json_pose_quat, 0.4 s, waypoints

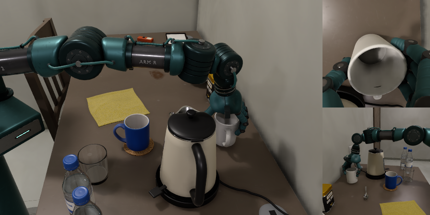R 676 531 81, 5 24 -97, 83 53 17, 72, tips 0 -48 144, 35 30 146, 12 42 147, -12 42 147, -35 29 146. Camera 959 -170 666, -50 64 -58, 79 62 0
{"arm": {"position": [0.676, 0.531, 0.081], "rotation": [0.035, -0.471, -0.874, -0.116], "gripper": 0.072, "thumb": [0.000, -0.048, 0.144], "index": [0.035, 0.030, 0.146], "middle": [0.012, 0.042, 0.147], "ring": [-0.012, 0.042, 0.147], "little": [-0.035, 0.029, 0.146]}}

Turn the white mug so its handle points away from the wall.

{"arm": {"position": [0.676, 0.530, 0.085], "gripper": 0.056, "thumb": [0.000, -0.030, 0.143], "index": [0.035, 0.029, 0.145], "middle": [0.012, 0.029, 0.146], "ring": [-0.012, 0.028, 0.146]}}
